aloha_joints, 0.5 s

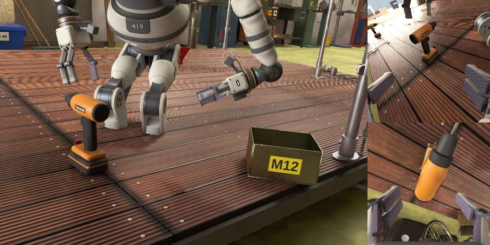R joints 148 28 54 112 90 40 5, 458 -43 276, 14 31 -94, -97 24 -6, 100. L joints 138 23 -33 96 78 -94 -22, 376 285 240, 23 -87 -43, -95 -12 -28, 120. Torso joints 161. Camera 1411 398 502, -94 -14 -31, -17 98 9
[2.410, 0.410, -0.581, 1.679, 1.367, -1.642, -0.383, 1.00, 2.589, 0.488, 0.948, 1.961, 1.569, 0.702, 0.088, 0.83, 0.161]

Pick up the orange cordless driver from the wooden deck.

[2.178, 0.627, -0.324, 1.482, 1.243, -1.722, -0.120, 1.00, 2.524, 0.538, 0.923, 1.997, 1.402, 0.609, 0.546, 0.83, 0.160]
